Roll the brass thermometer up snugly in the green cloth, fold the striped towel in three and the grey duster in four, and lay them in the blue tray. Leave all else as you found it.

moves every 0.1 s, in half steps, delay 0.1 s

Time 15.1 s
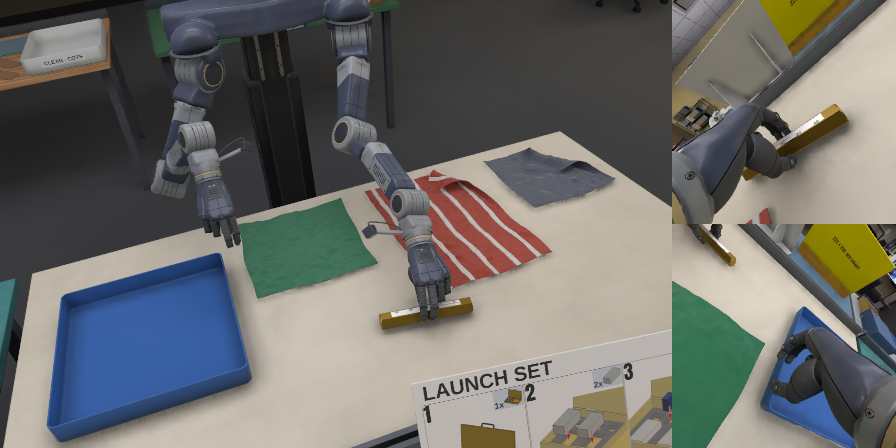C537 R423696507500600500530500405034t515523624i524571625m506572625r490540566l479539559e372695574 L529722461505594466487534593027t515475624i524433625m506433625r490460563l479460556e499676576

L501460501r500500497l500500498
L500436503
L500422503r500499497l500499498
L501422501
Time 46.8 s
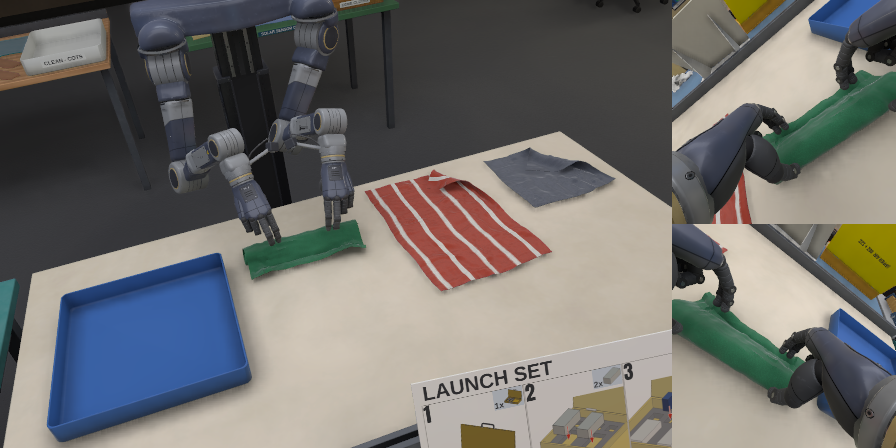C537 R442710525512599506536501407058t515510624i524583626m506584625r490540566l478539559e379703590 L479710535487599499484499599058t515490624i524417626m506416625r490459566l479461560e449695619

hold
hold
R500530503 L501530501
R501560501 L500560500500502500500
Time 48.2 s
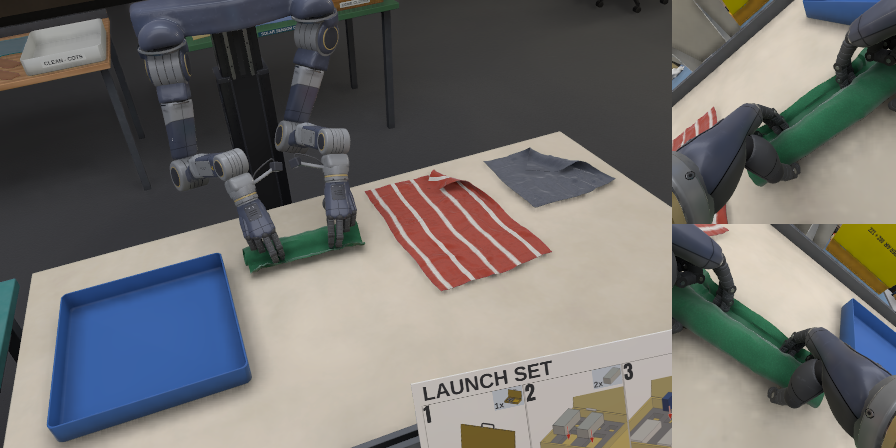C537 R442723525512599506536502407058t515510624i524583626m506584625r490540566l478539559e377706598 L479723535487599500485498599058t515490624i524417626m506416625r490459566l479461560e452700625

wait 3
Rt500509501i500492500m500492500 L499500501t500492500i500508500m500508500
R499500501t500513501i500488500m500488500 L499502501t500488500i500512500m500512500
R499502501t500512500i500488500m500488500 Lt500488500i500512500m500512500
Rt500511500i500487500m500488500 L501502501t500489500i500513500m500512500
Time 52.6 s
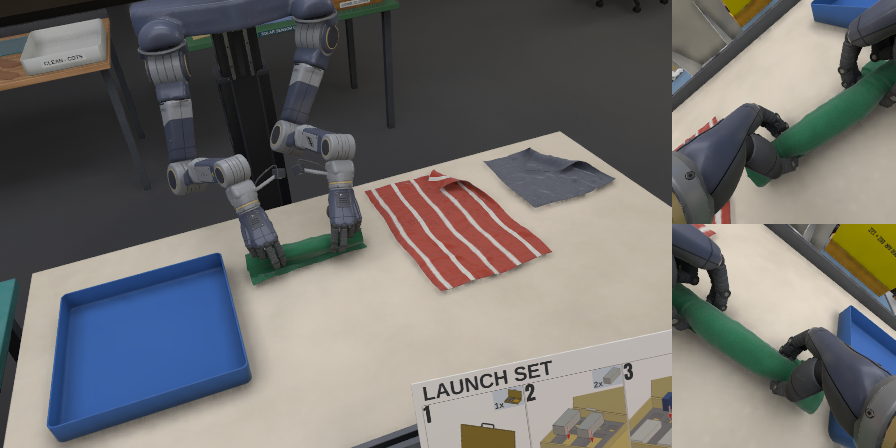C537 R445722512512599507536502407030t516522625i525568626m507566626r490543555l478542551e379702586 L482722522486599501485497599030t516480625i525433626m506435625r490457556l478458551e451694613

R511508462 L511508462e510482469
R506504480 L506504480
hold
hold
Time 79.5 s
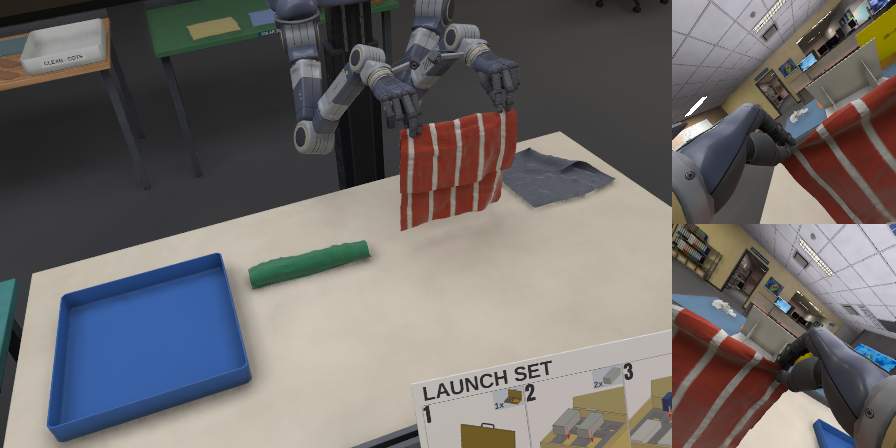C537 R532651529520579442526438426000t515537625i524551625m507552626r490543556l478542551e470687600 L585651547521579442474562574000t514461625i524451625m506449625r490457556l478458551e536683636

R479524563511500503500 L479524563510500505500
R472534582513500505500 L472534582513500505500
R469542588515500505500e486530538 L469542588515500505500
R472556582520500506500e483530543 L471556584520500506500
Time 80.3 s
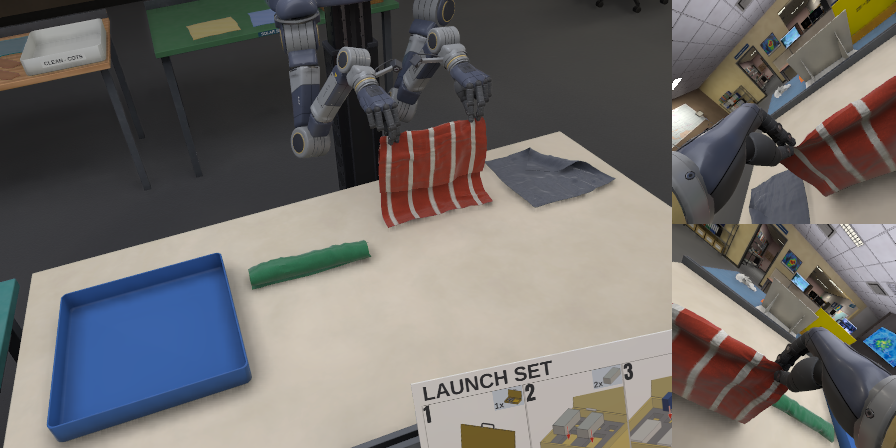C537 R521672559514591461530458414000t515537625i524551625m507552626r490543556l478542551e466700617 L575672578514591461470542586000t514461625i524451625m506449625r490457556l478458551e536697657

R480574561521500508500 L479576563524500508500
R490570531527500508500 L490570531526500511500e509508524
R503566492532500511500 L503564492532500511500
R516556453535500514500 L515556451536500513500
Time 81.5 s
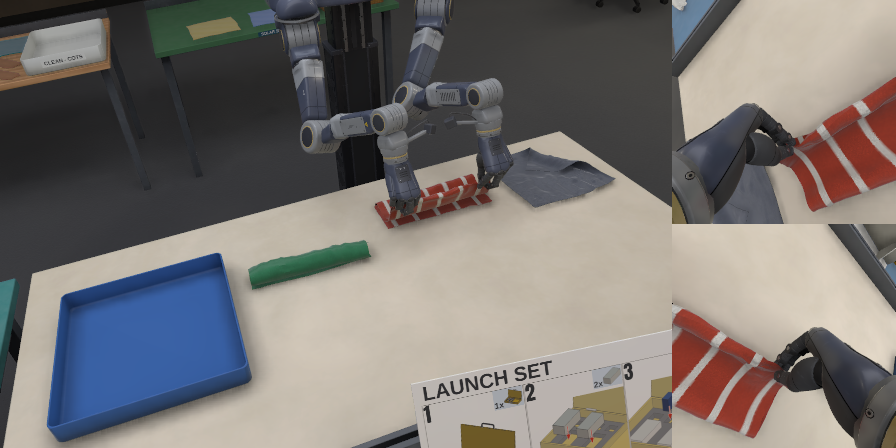C537 R528714541489594532531534411000t515538625i524551625m507552626r490543556l478542551e475688601 L581713559489594532469466589000t515461625i525451625m506449625r490457556l478458551e543682632

R516544458520500506500 L516546458520500506500
R511530474513500505500 L510530475513500505500
L503512492
hold
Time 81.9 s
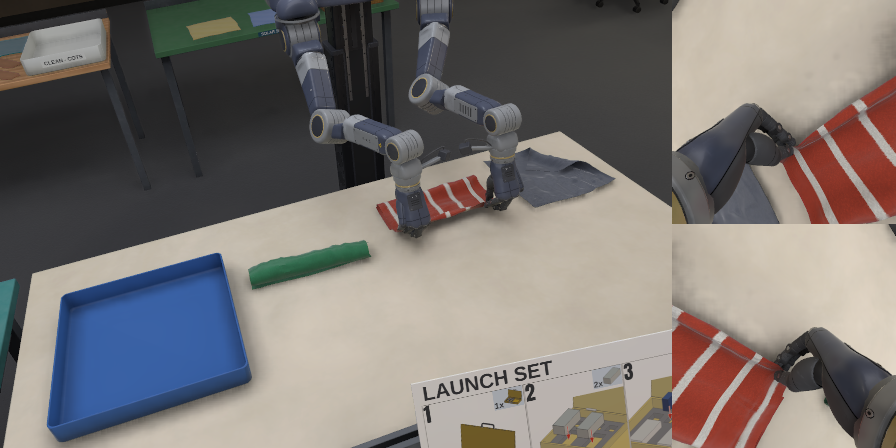C537 R531722533484588545529548417000t515538625i524551625m507552626r490543556l478542551e483676593 L584722552484588545472453583000t515461625i525451625m506449625r490457556l478458551e554673621

R497498503
hold
hold
hold
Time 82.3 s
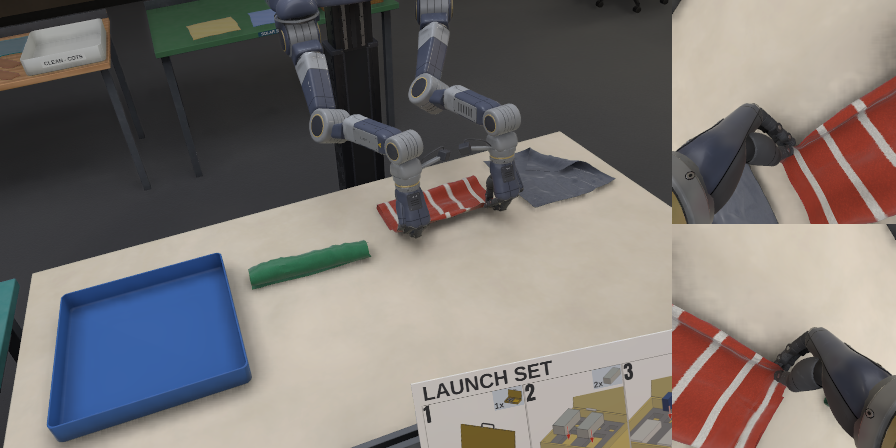C537 R530722533485588544529547417000t515538625i524551625m507552626r490543556l478542551e483676593 L584722552485588544471453584000t515461625i525451625m506449625r490457556l478458551e554673621

R499500501 L500500503
L500500503
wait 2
R501498501t502518494 L501496501i497507497
R501496499t501510496i499500499m499498497r500499502l500499501 L501496499t501490496i499500499m500501498r500501502l500501501
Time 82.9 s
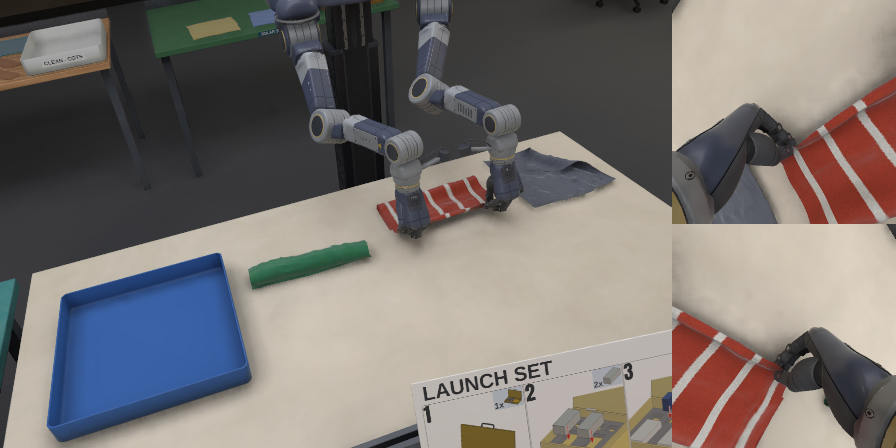C537 R530722533485588544529547417000t515538625i524551625m507552626r490543556l478542551e483676593 L584722552485588544471453584000t515461625i525451625m506449625r490457556l478458551e554673621

R501494499t500497498i500510500m499509498r500499504l501498505 L501496499t501505499i500489501m500490500r500502505l501502505
R501494499t500488499i500514501m499515499r500498508l501497506 L501496499t501513499i500482501m500484500r500502505
R501496499t500485500i500515500m499515500r500499505l501498507 L501494499t501515499i500482500m500483500r500501504l500501503
R502496496499500499500t500489501 L502496496499500499500t500512500i500486500m500490500l500500502
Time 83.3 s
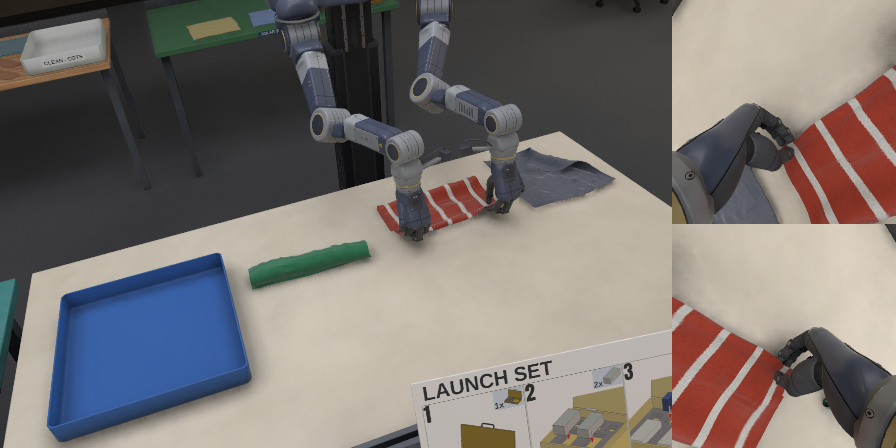C537 R531721532485588544529547417014t515533624i524562626m506563625r490541562l479539556e484675593 L584721551485588544471453584013t515467624i524440626m506438625r490459561l479460555e554672621

R503498489487500495500m500503500r500500502 L505498487487500495500t500505500i500495499r500500502
R506500480475500490500i500501500 L506500480476500492500r500500502l500500502e482516513
R508500479469500490500r500500502 L506500480469500490500r500500502e475522520
R506496480469500490500 L506496480468498489500r500500502l500500502e479528525
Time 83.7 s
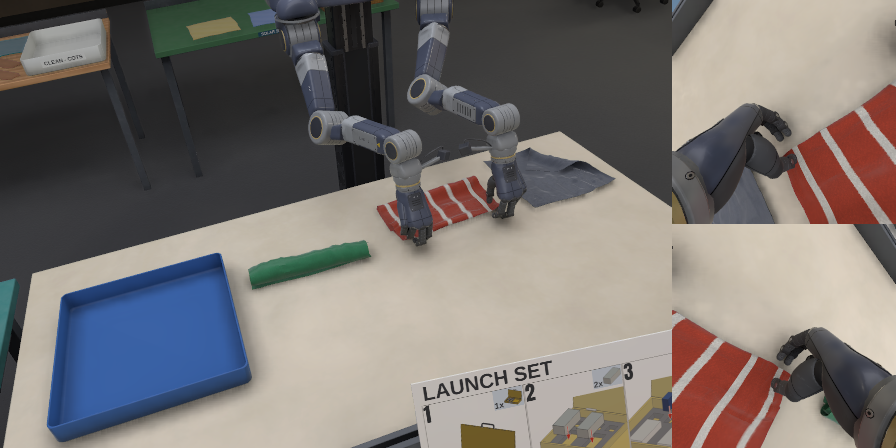C537 R532722528489594533531535412028t515525624i524569625m506569625r490541564l479539559e482677594 L586722547488594533470465588029t515475624i524432625m506431625r490459563l478460557e553673622

R505480490468500489500r500499501 L506480489468500489500r500500502e478530529
R500462500468500489500r500499501 L501462499469500490500
R498446510471500489500e468530521 L497448508471500489500r500501501l501501501
R497444514475500490500 L495446515474500489500r500501501
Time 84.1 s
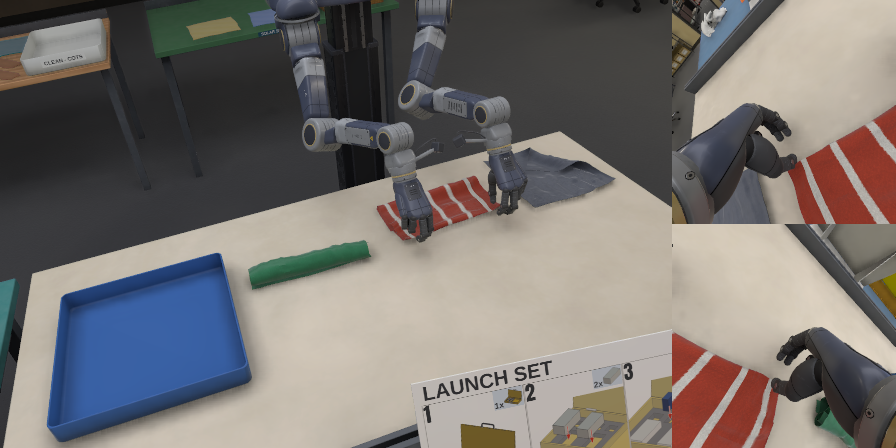C537 R533716525497599510533510406028t515525624i524568625m506569625r490540566l479539559e477685600 L587716543496599510467489594029t515475624i524432625m506431625r490459565l478460559e547680629

R497466511485500495500 L497464511483500494500
R498490504
hold
R501498499500500500500
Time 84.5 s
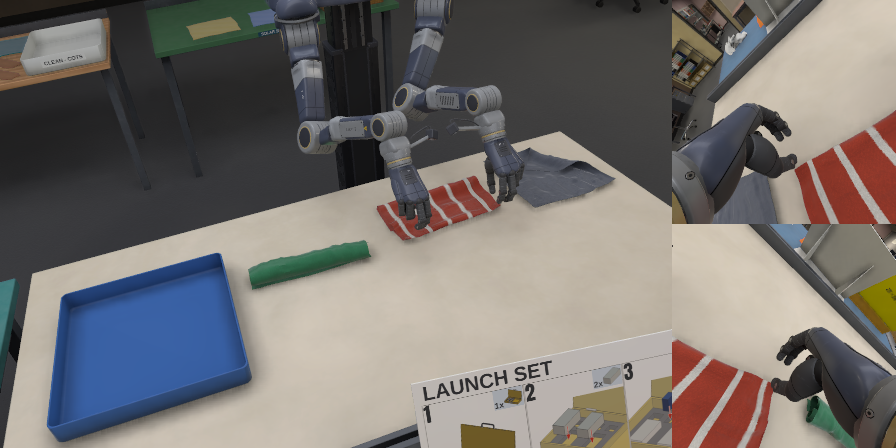C537 R533710526500600500533500406028t515525624i524568625m506569625r490540566l479539559e473689602 L586710545501600500467501594029t515475624i524432625m506431625r490460566l479461560e543684634

L500498503
hold
R500496506 L498496504
hold
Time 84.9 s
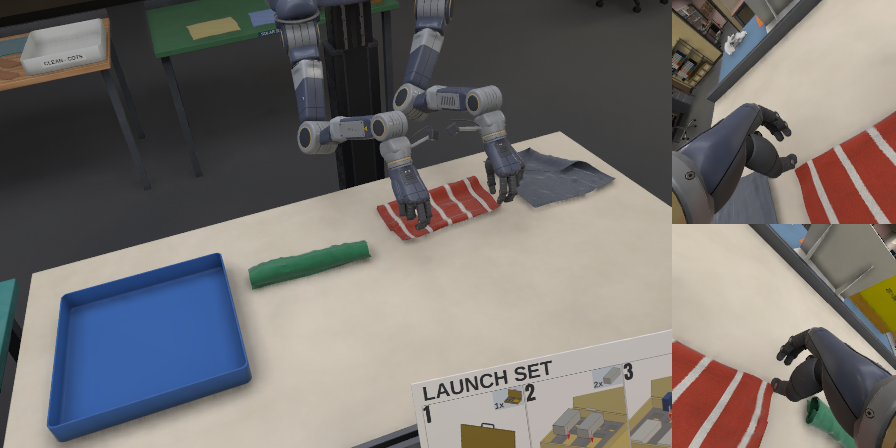C537 R533710526500600500533500406028t515525624i524568625m506569625r490540566l479539559e473689602 L586710545500600500467500594029t515475624i524432625m506431625r490460566l479461560e543684633

L500498503
hold
hold
R498496513500494500500t500496500i500504500m500504500 L487498512500504500500t500505500i500495500m500495500
R496496525500486500500t500494500i500506500m500506500 L474498522500506500500i500494500m500494500
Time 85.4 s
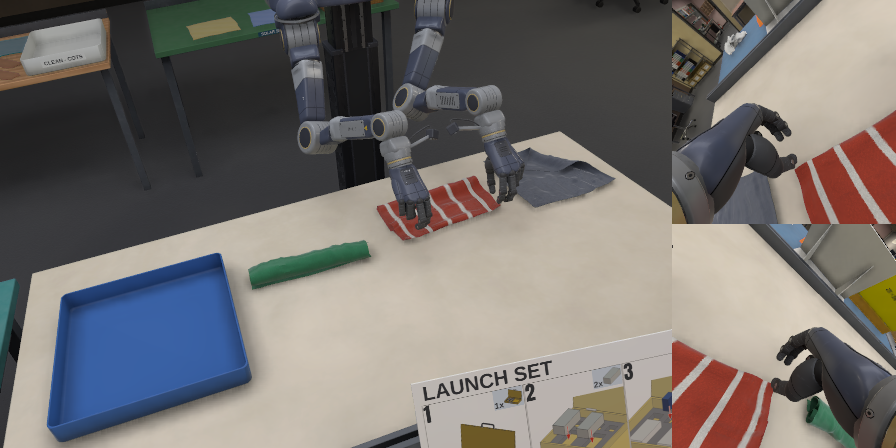C537 R533710526500600500533500406028t515525624i524568625m506569625r490540566l479539559e473689602 L586710545500600500467500595029t515475624i524431625m506431625r490460566l479461560e543684633

R493496531500484500500 L468496527500508500500
R493496528500486500500t500497500 L471496524500508500500
R496498517 L484498515t500501500
R501500507500498500500 L494500505
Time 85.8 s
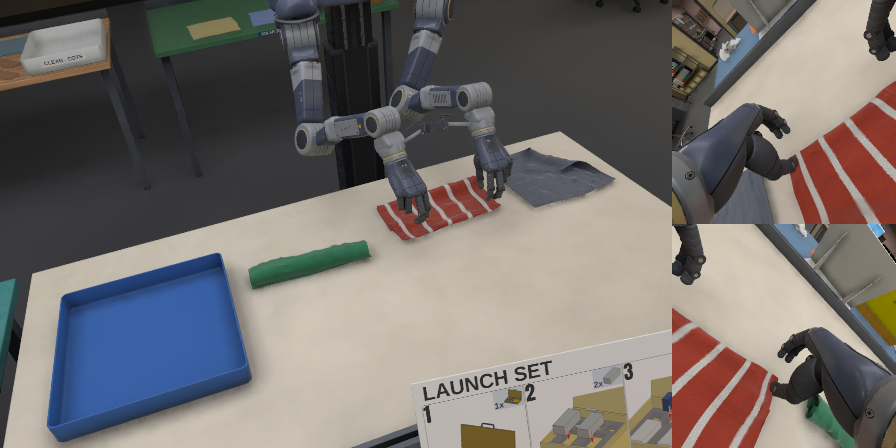C537 R531709532500600500543500410040t515519624i524574625m506574625r490540566l479539559e470691605 L580709550501600500473500596039t515480624i524426625m506426625r490460566l479461560e540687638

hold
R501498501
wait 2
L501498501
R499500501
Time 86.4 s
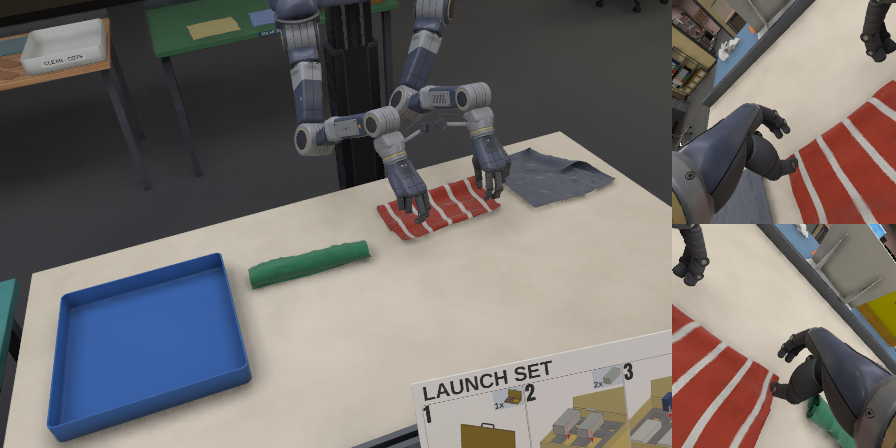C537 R532709532500600500543500410040t515519625i524574625m506574625r490540566l479539559e470692605 L579709550500600500473500596040t515480624i524426625m506426625r490460566l479461560e540687639

hold
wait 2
B500502500
B500510500
B500521500
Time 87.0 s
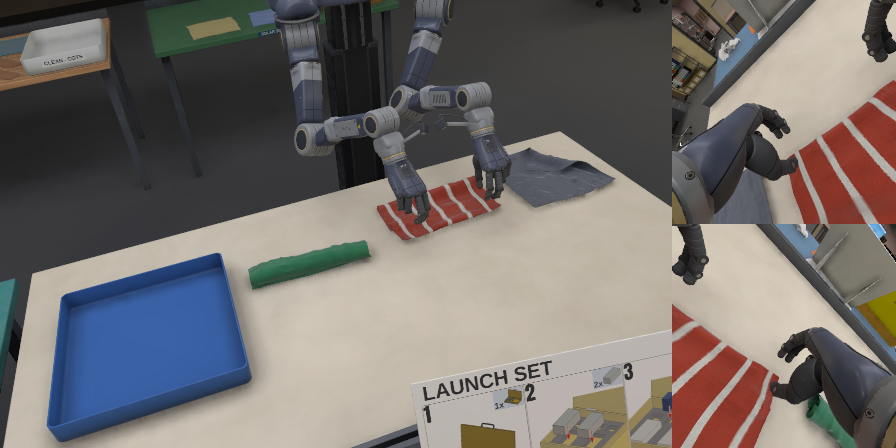C537 R532709532500600500543500410040t515519625i524574625m506574625r490540566l479539559e470692606 L580709550501600500473500596040t515480624i524426625m506426625r490460566l479461560e541687638

B500531500
B500541500
R506498503 B499549500
B499556500
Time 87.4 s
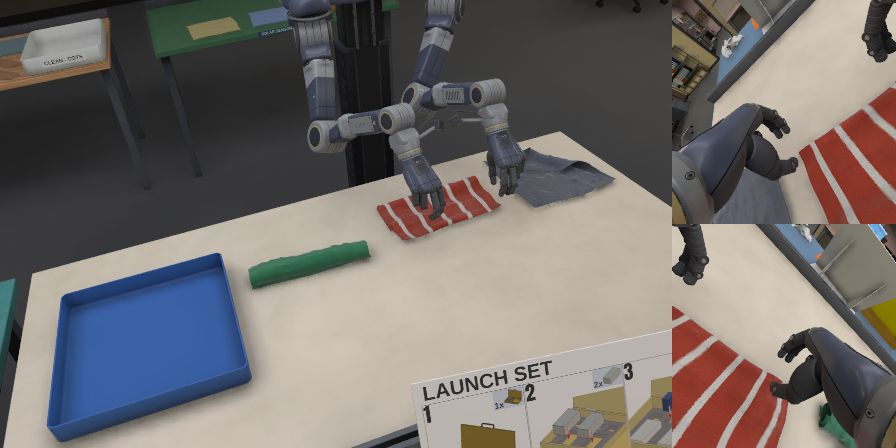C537 R544709536500600500543500410040t515519625i524574625m506574625r490540566l479539559e483692609 L592709554501600500473500596040t515480624i524426625m506426625r490460566l479461560e553687642

B500561500
B500564500
B499565500
B499565500
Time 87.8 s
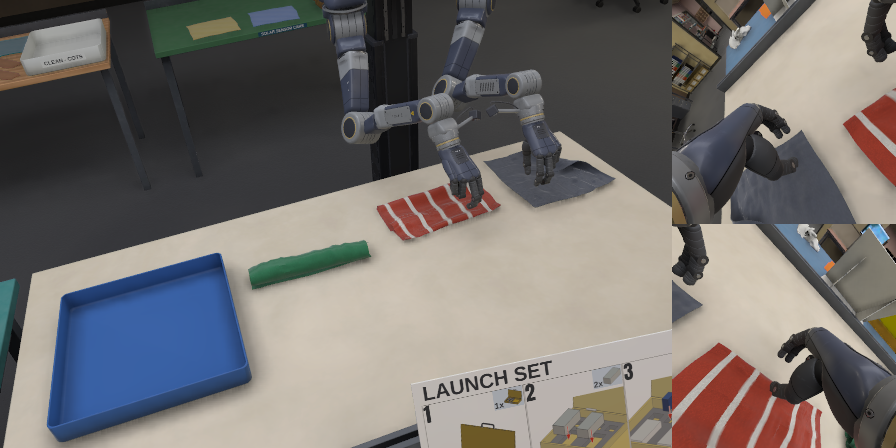C537 R569709544500600500543500410040t515519625i524574625m506574625r490540566l479539559e508692617 L617709562501600500473500596040t515480624i524426625m506426625r490460566l479461560e578687650

B500564500
B500560500
B499554500
B499547500
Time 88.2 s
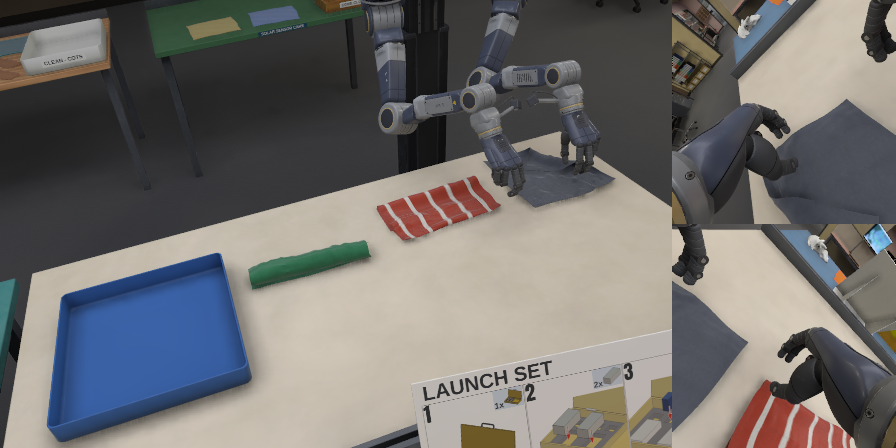C537 R596709553500600500543500410040t515519625i524574625m506574625r490540566l479539559e534692626 L644709571500600500473500596040t515480624i524426625m506426625r490460566l479461560e605687659

B500539500
B500529500
B500519500
B500509500
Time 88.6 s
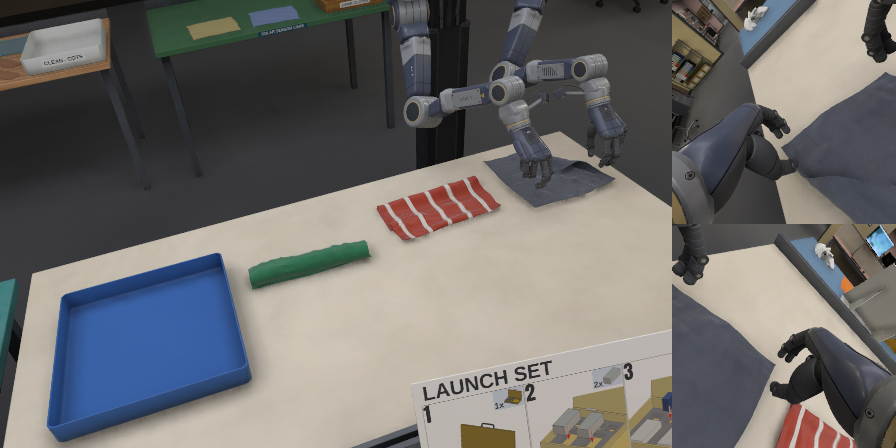C537 R613709558500600500543500410040t515519625i524574625m506574625r490540566l479539559e551692632 L661709576500600500473500596040t515480624i524426625m506426625r490460566l479461560e622687665

L494498500
hold
hold
hold
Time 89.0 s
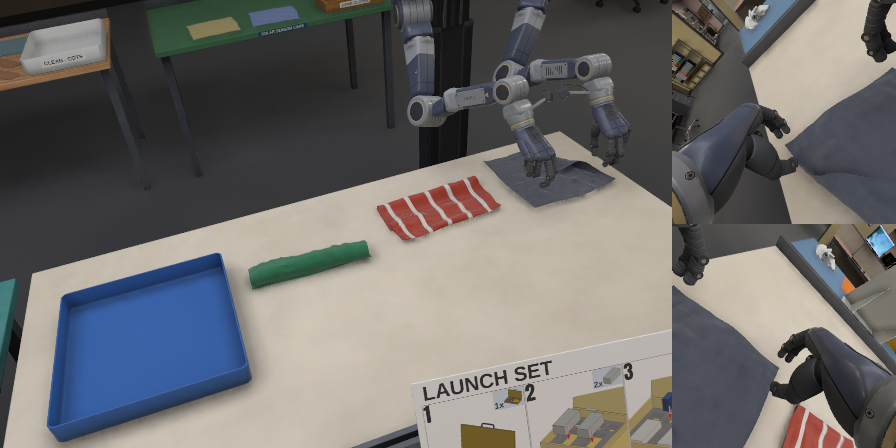C537 R615709559500600500543500410040t515519625i524574625m506574625r490540566l479539559e553692632 L663709576500600500473500596040t515480624i524426625m506426625r490460566l479461560e624687665

hold
R492524500501502501500 L490526498501502501500
R482546498 L480554494501504501500
R486550499501502501500 L485560495
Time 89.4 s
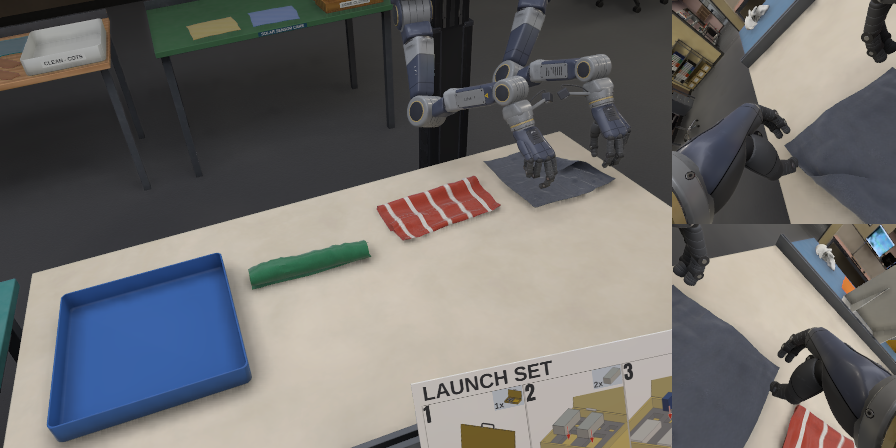C537 R614711559500600500543500410040t515519625i524574625m506574625r490540566l479539559e553692633 L662712576500600500473500596040t515480624i524426625m506425625r490460566l479461560e624688666

R497540503 L496552501
R507528505 L507532505
R511518506 L514514509
R514512506 L515506508
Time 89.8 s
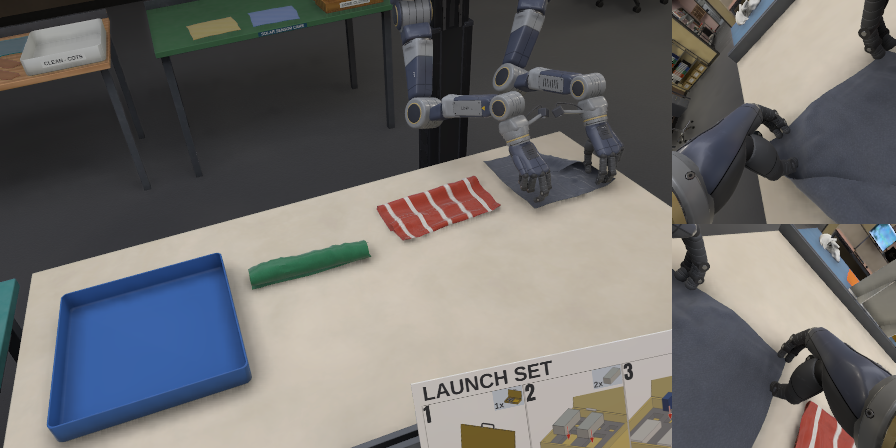C537 R613721559499600501542502409040t515519625i524574625m506574625r490540566l479539559e552695636 L661723576500600501475499597040t515480624i524426625m506425625r490460566l479461560e625691669

R511514506 L514506506
R507516505 L508508503
R503514503 L503510503
R500508503
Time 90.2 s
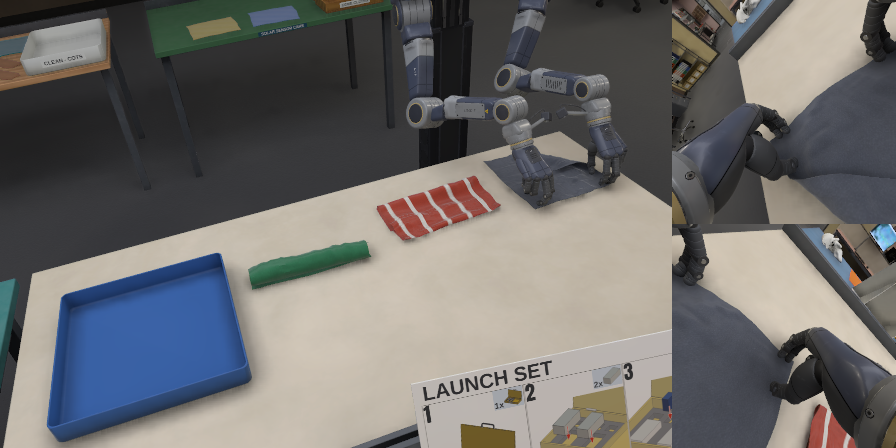C537 R615724559499600501542501409040t515519625i524574625m506574625r490540566l479539559e553695637 L663724576500600500475499597040t515480624i524426625m506426625r490460566l479461560e626692670

R500508503
hold
Lm500500501
Rt500506500i500497501m500497501 Lt500496501i500503501m500503501
Ri500496500m500496500 Lt500495500i500504500m500504500
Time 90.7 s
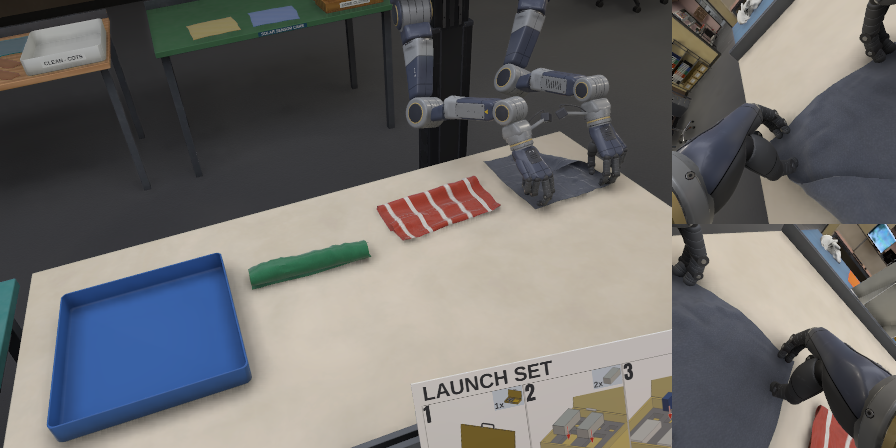C537 R615724559499600500542500409039t515519625i524573625m506574625r490540566l479539559e553695637 L663724576500600500475500597040t515480624i524426625m506426625r490460566l479461560e627692670

Rt500506500i500495500m500495500 Li500505500m500505500
Rt500505500i500494500m500495500 Lt500494500i500506500m500505500
Rt500505500m500495500 Lm500505500
Rt500505500i500495500m500495500 Lt500496500i500505500m500505500
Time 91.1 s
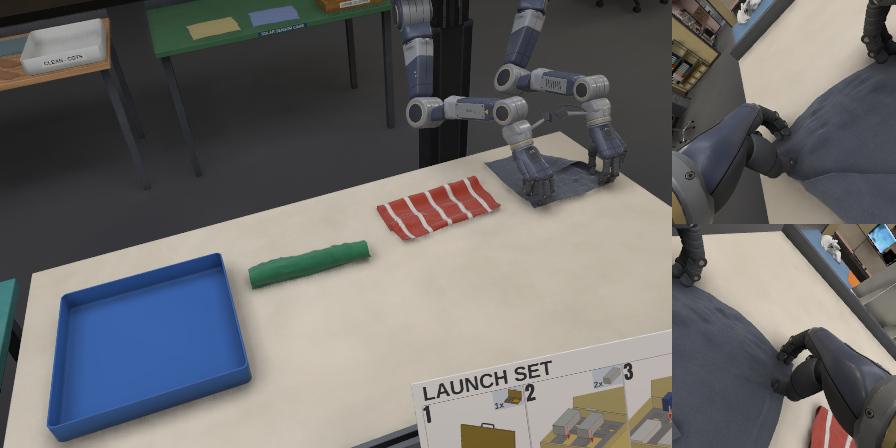C537 R616724559500600500542500409027t515526625i524568626m506568625r490540566l479539559e553695637 L663724576500600500474500597029t515476625i524431625m506432625r490460566l479461560e627692670

Rt500505500i500494500m500495500 Lt500495500i500505500m500505500
Rt500505500i500494500m500495500 Lt500494500i500505500m500505500
Rt500505500i500495500m500495500 Li500505500m500505500
Rt500505500i500494500m500495500 Lt500494500i500505500m500505500
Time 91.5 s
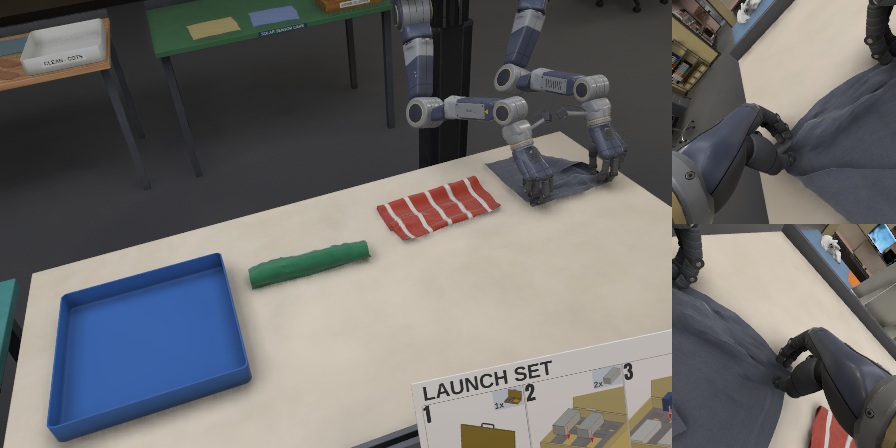C537 R616724559500600500542500409016t515531625i524562626m506562625r490540566l479539559e553695637 L663724576500600500474500597019t515471625i524437625m506437625r490460566l479461560e627692670

Rt500505500i500495500m500495500 L503508503t500494500i500505500m500505500
Rt500506500i500495500m500495500 Lt500494499i500505500m500505500
Rt500506500i500494500m500495500 Lt500493499i500506500m500505500
Rt500506500i500494500m500495500 Lt500494500i499506500m500505500
